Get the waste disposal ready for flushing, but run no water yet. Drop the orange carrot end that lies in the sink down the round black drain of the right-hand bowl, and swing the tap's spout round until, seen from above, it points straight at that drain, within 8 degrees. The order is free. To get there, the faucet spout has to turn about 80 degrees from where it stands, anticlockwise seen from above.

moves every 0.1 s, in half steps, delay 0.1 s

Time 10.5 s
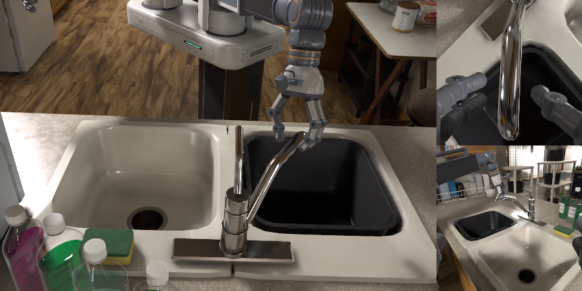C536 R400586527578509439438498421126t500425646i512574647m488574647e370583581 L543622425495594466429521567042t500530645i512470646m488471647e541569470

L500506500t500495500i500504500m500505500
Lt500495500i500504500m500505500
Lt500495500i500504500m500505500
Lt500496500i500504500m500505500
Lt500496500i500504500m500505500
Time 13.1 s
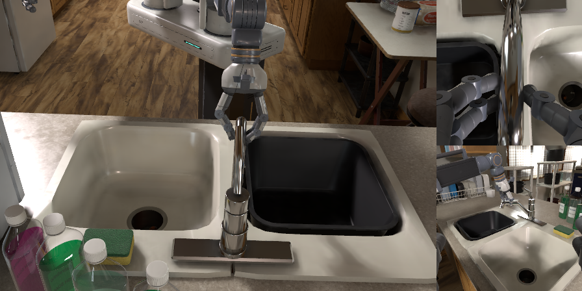C536 R400586527578509439438498421126t500425646i512574647m488574647e370583581 L516625435500594466400503506016t500520645i512484646m488489646e517572481

L445494497500460513500
L445494494500462513500
L445494492500462513500
L445496487500462513500
L445496484499462511500
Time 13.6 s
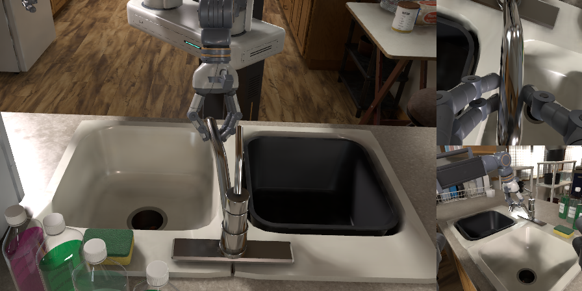C536 R400586527578509439438498421126t500425646i512574647m488574647e370583581 L501625434502594466404492472016t500520646i512484646m488488646e504572480

L447494480497462512500
L450494478497462512500
L454494477499464511500
L460494478500468510500
L470494480499476508500
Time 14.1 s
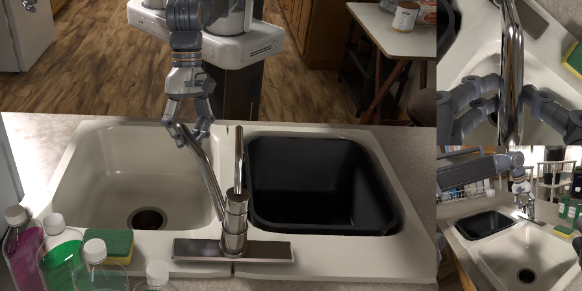C536 R400586527578509439438498421126t500425646i512574647m488574647e370583581 L489625428505594466420484442016t500519646i512484646m488489646e491572474

L479494486498482507500
L487494493498490504500
hold
hold
hold
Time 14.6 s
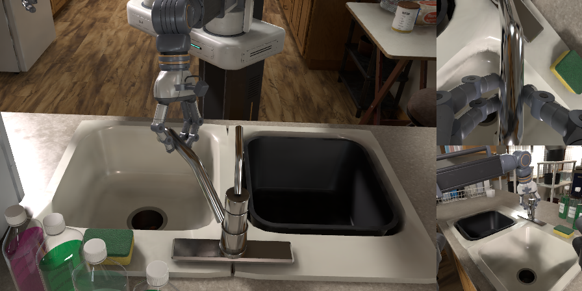C536 R400586527578509439438498421126t500425646i512574647m488574647e370583581 L484625425505594466427480434016t500519646i512484646m488489646e487572470

hold
Lm500504499
L504492505
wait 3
L501490504t500495498i500504499m500502499
L502486506t500501500i500501500m500501500
L500480510t500502500i500499500m500499500
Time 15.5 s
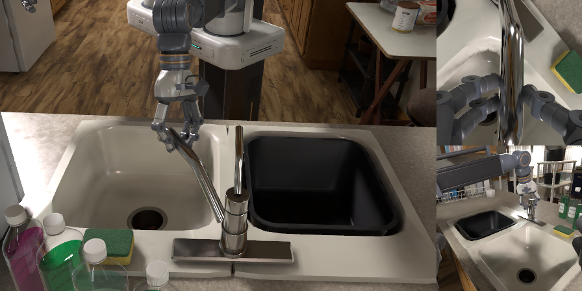C536 R400586527578509439438498421126t500425646i512574647m488574647e370583581 L485625425505594467427480434017t500520646i512483647m488488647e487572470

L501472514t500503500i500498500m500498500
L498460524t500503500i500496500m500498499
L500448536t500507500i500491500m500490499
L502440554t500514500i500484500m500480499
L505438569t500519500i500479500m500476500
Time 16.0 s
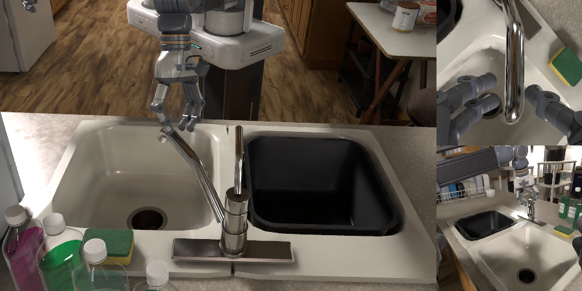C536 R400586527578509439438498421126t500425646i512574647m488574647e370583581 L485615430505594466427480434030t500526646i512478647m488481647e487565474

L507446578t500514500i500484500
L506456576
L505470562
L504482545
L503490523
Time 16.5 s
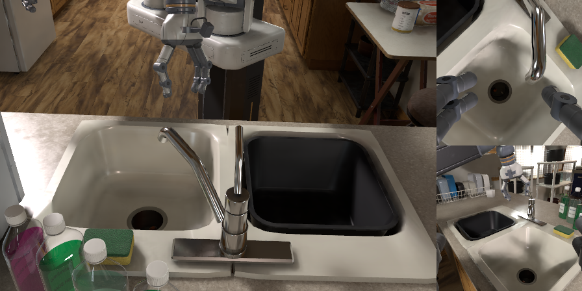C536 R400586527578509439438498421126t500425646i512574647m488574647e370583581 L486605448505594466427480434065t500542646i512460647m488460647e489556491

hold
hold
L501498502
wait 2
L501498502
L501500502
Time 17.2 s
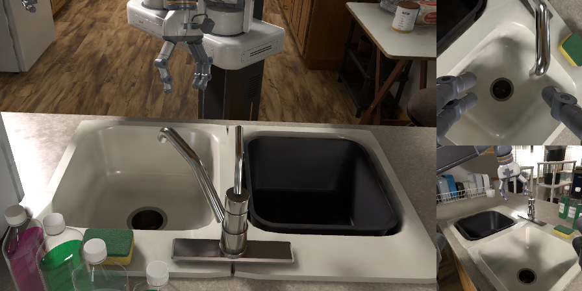C536 R400586527578509439438498421126t500425646i512574647m488574647e370583581 L486604449505594466427480434066t500542646i512460647m488459647e489555493

hold
hold
L501498502
hold
hold
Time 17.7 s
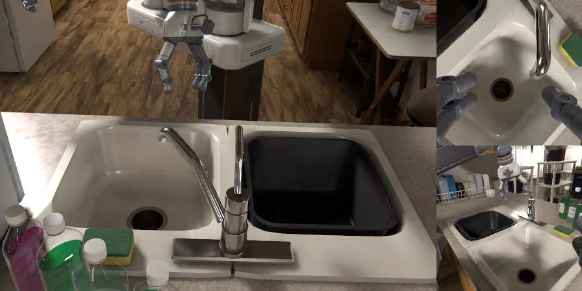C536 R400586527578509439438498421126t500425646i512574647m488574647e370583581 L486605449505594466427480434066t500542646i512460647m488459647e489556493

hold
hold
hold
hold
hold
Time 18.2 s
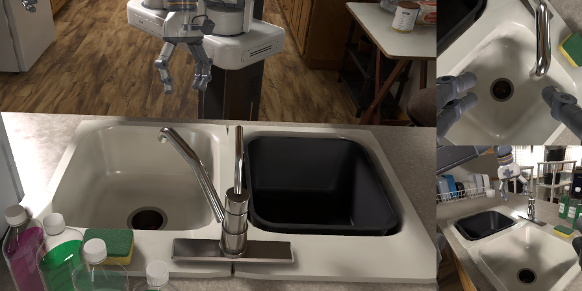C536 R400586527578509439438498421126t500425646i512574647m488574647e370583581 L486605449505594466427480434066t500542646i512460647m488459647e489556493

done
